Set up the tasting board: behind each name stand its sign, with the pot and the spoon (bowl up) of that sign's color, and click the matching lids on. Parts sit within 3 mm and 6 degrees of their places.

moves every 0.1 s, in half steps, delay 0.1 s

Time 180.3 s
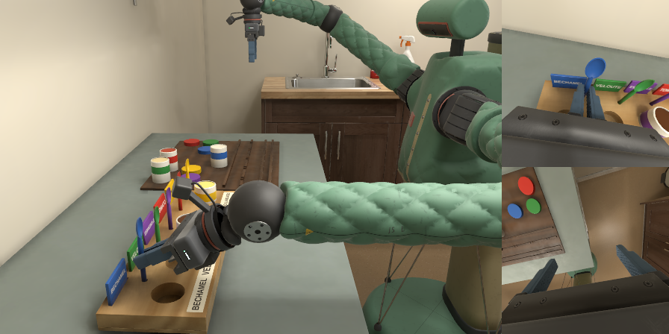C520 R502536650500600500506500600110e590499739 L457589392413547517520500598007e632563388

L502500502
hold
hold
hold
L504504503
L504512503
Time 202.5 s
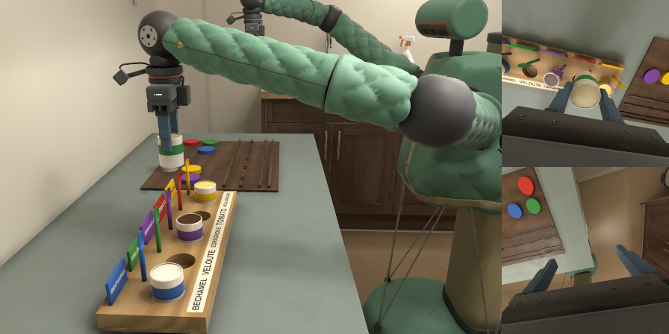C520 R502536650500600500506500600110e590499739 L461560450500600500506500600049e579533412

L526490401
L524490399e523510485
L525492397e520506487
L524494405e516508490
L521510418e511512492
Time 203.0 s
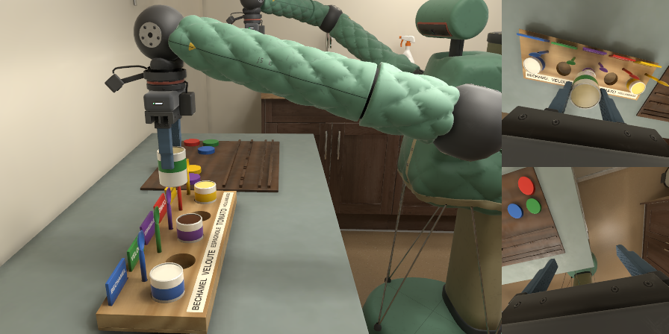C520 R502536650500600500506500600110e590499739 L467559421500600500506500600049e589536405

L516528436
L511554457
L508576477
L505582495
L502578500e496522497
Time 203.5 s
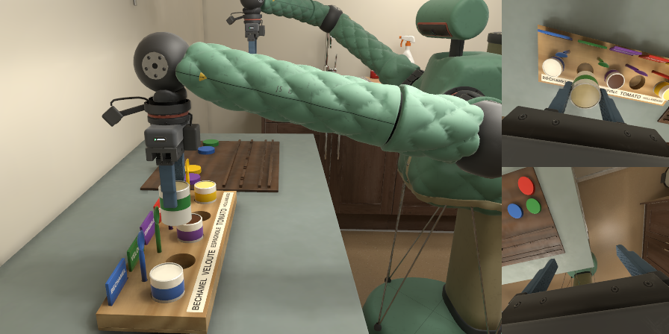C520 R502536650500600500506500600110e590499739 L471571406500600500506500600049e595543401

L502562502e492514501
L504540503e489512502
L504522503e489506504
L502506502
hold
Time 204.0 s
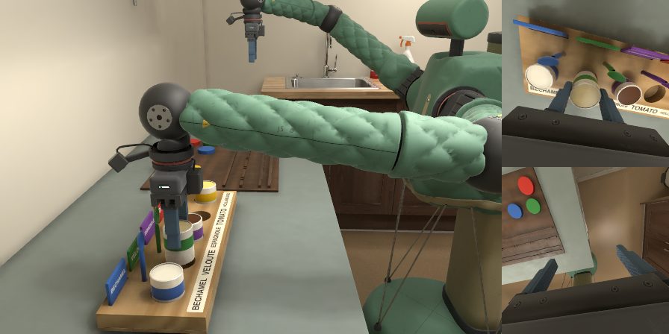C520 R502536650500600500506500600110e590499739 L471587405500600500506500600049e597547399

hold
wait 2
L503494505
hold
hold
L502494502
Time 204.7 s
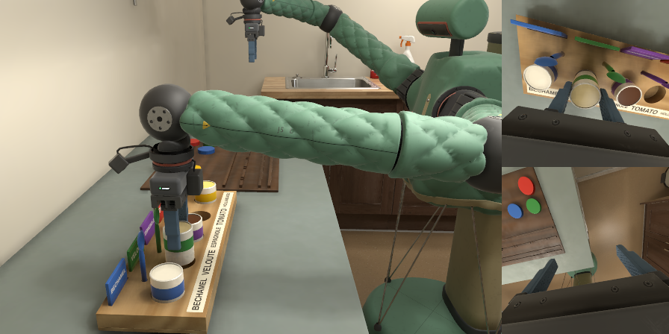C520 R502536650500600500506500600110e590499739 L471587406500600500506500600049e597547399

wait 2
L504496503
L504500503
L502504502
L502508500
L502514500
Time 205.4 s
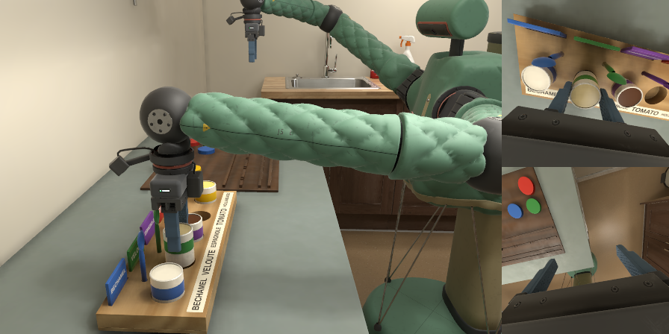C520 R502536650500600500506500600110e590499739 L471589406500600500506500600049e597547399

L504518503
L502516502
L502512502
L502504502
L504502503500500500514
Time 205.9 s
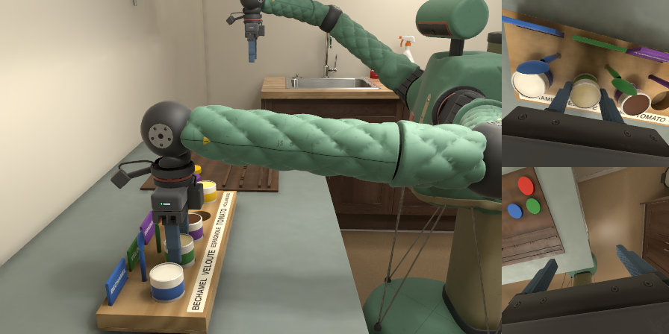C520 R502536650500600500506500600110e590499739 L471594406500600500506500600049e598549399

hold
hold
hold
L502494500
L502490500
L502480502
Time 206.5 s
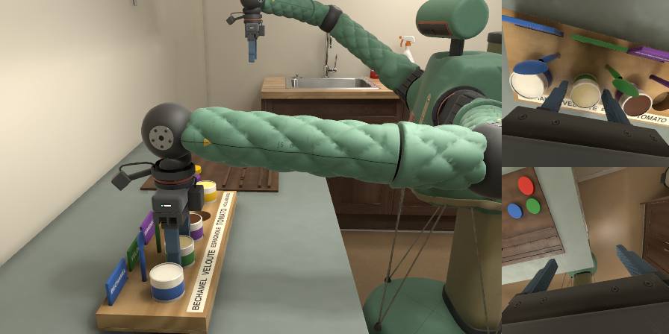C520 R502536650500600500506500600110e590499739 L471595406500600500506500600063e598549399

L502460502
L501442504
L501428508e482478513
L499422518500500500503e477470517
L496428536
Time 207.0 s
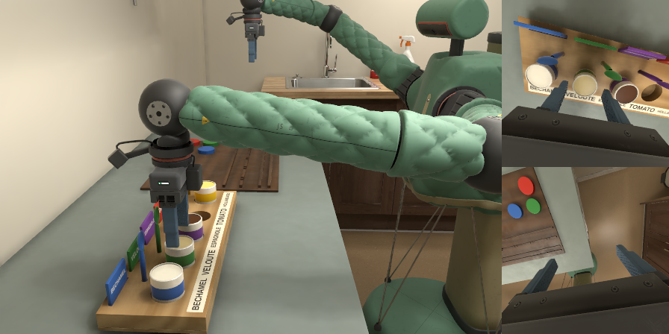C520 R502536650500600500506500600110e590499739 L471584406500600500506500600063e597546400

L489442557
L483466580
L480482596
L479490602e453482529
L479492606e450480532
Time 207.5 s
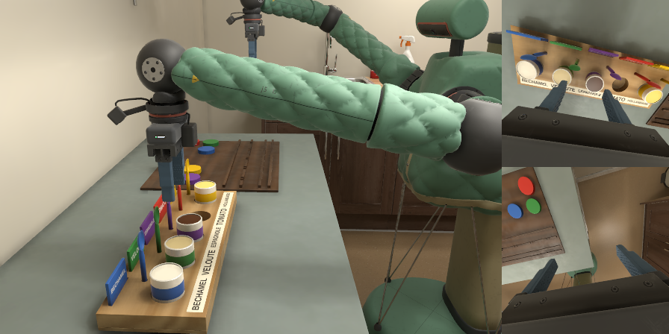C520 R502536650500600500506500600110e590499739 L466571426500600500506500600066e588540405

L478490608e450482534
L479492604
L479492606
L478494608e442486543
L479492604e444482546
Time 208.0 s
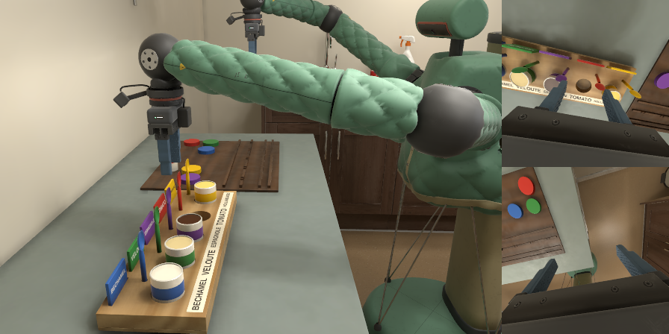C520 R502536650500600500506500600110e590499739 L460570455500600500506500600066e577535414

L479490606e439484551
L479490606e439488553
L479492606e438486557
L479492604
L479494606
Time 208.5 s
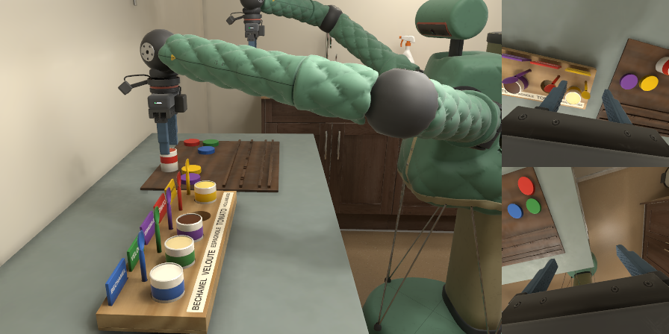C520 R502536650500600500506500600110e590499739 L454569481500600500506500600066e566531423

L477498604e439492565
L477504604e440494567
L479512602e442498568
L480524600e442506570
L480532598e442512570
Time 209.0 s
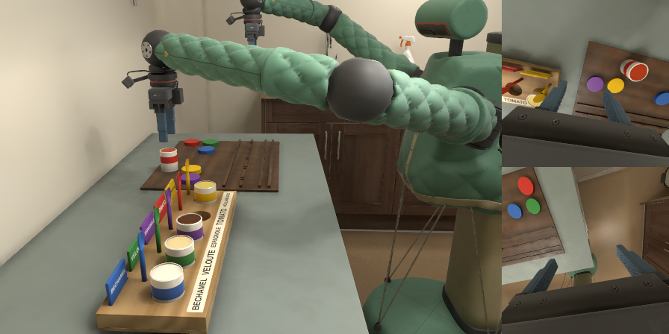C520 R502536650500600500506500600110e590499739 L446571512500600500506500600066e550528442

L481538594e444516570
L482540586e448518569
L485540581e453522565
L488530561e461520554
L493524543
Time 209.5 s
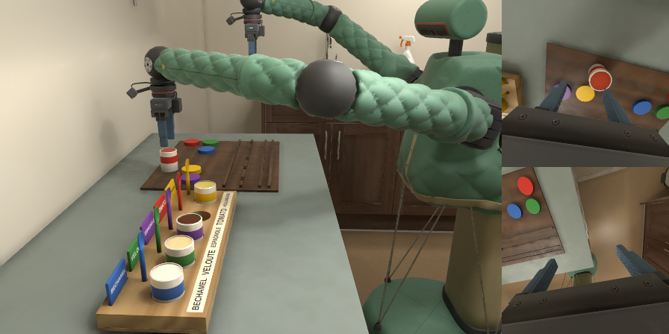C520 R502536650500600500506500600110e590499739 L441582536500600500506500600066e539531456

L496516522
L499506508
L502500500
hold
hold
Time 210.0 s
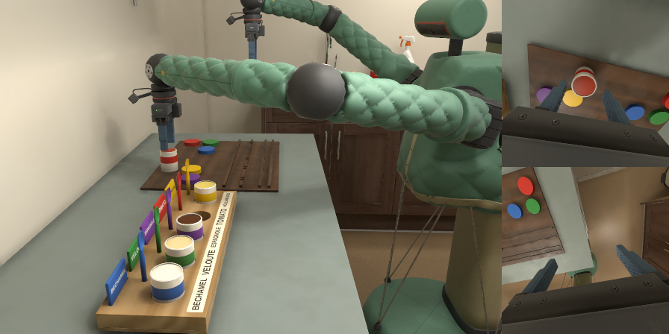C520 R502536650500600500506500600110e590499739 L440586540500600500506500600066e537532458

hold
hold
hold
L503498496
L503500494
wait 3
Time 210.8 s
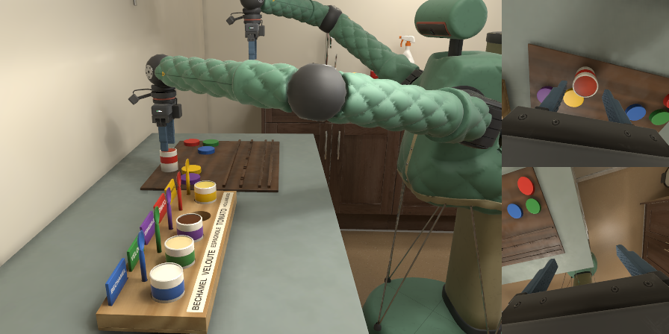C520 R502536650500600500506500600110e590499739 L440586540500600500506500600066e538533458

L502508500
L502520498
L500528498
L500526498
L502520498
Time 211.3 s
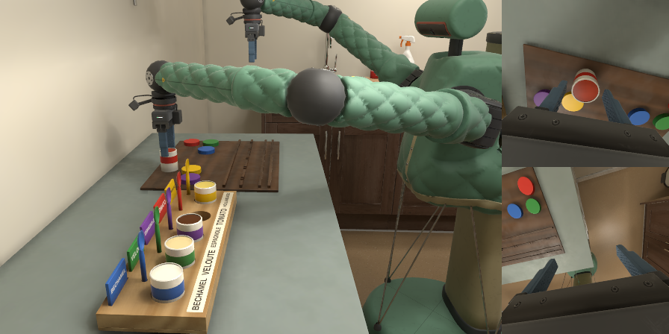C520 R502536650500600500506500600110e590499739 L440592540500600500506500600066e537536457

L504512499
L504506501
L502504500
Le491500517
L502498498500500500479
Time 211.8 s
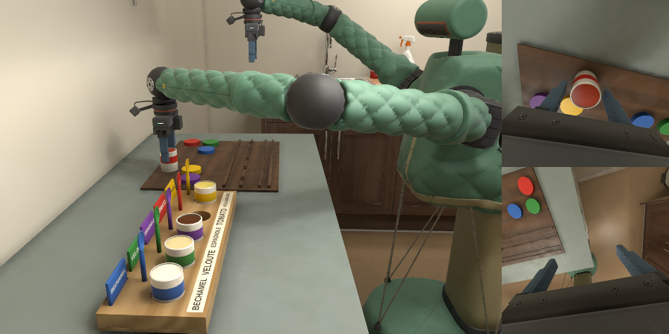C520 R502536650500600500506500600110e590499739 L440595540500600500506500600066e537536457

hold
hold
hold
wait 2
L502494500
L502488498
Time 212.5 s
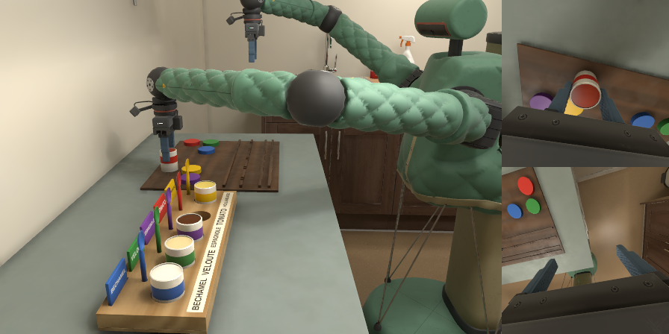C520 R502536650500600500506500600110e590499739 L440595540500600500506500600049e537536457

L509476497
L517460493
L528440488
L539424484
L545418475e519472481
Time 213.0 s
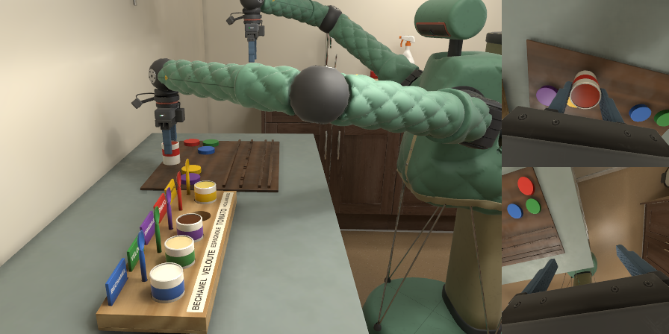C520 R502536650500600500506500600110e590499739 L443587538500600500506500600049e539533455

L548418467e524472476
L547426457e527480470
L542444442e530490464
L535460423e533498457
L529474407e536508451
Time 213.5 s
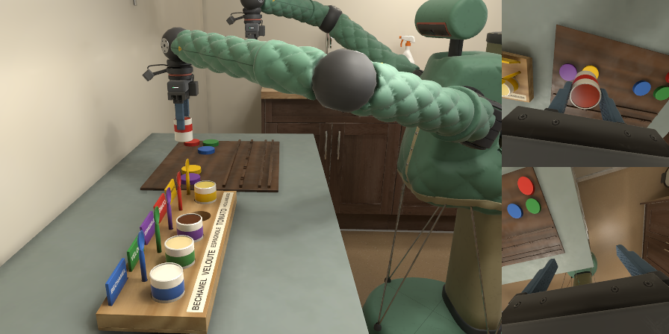C520 R502536650500600500506500600110e590499739 L455568528500600500506500600049e550525443

L526482401e539514450
L525486397e541516450
L525486397e540516452
L524484399e540516456
L524484401e541512460
